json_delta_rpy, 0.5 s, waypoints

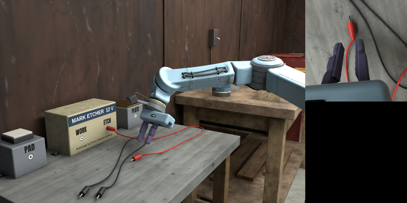R 633 40 57, 7 60 -79, 99 -11 1, 21. Base. Camera 133 735 372, 54 -81 -23, -84 -55 -1

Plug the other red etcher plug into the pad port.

{"arm": {"position": {"x": 1.7, "y": 29.4, "z": -41.2}}, "base": {"forward": 0.0, "left": -0.1, "turn_left": 0.0}}
